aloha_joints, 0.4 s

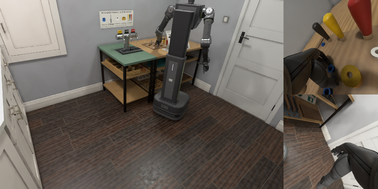R joints -40 14 -1 83 -1 -11 2, 162 -301 661, -7 -18 -98, 99 13 -10, 81, tips 13 -10 103, 18 89 104, 3 90 105, -11 90 102, -24 88 86. L joints 0 27 12 64 15 -36 21, 432 523 768, 2 2 -100, -82 -58 -3, 14, tips 14 -21 90, 14 -58 91, 5 -37 63, -8 -33 55, -18 -32 50. Torso joints 863. Base. Camera -1875 -669 1515, 71 45 -55, 56 -83 5
[-0.001, 0.478, 0.214, 1.122, 0.255, -0.621, 0.363, 0.17, 0.014, -0.021, 0.090, 0.014, -0.058, 0.091, 0.005, -0.037, 0.063, -0.008, -0.033, 0.055, -0.018, -0.032, 0.050, -0.697, 0.236, -0.009, 1.456, -0.023, -0.197, 0.036, 1.00, 0.013, -0.010, 0.103, 0.018, 0.089, 0.104, 0.003, 0.090, 0.105, -0.011, 0.090, 0.102, -0.024, 0.088, 0.086, 0.863, 0.000, 0.000, 0.000]

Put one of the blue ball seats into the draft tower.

[-0.004, 0.478, 0.216, 1.129, 0.254, -0.626, 0.364, 0.10, 0.014, -0.023, 0.090, 0.014, -0.051, 0.091, 0.005, -0.037, 0.063, -0.008, -0.033, 0.055, -0.017, -0.032, 0.050, -0.697, 0.236, -0.009, 1.456, -0.023, -0.198, 0.036, 1.00, 0.013, -0.010, 0.103, 0.018, 0.089, 0.104, 0.003, 0.090, 0.105, -0.011, 0.090, 0.102, -0.024, 0.088, 0.086, 0.863, 0.000, 0.000, 0.000]
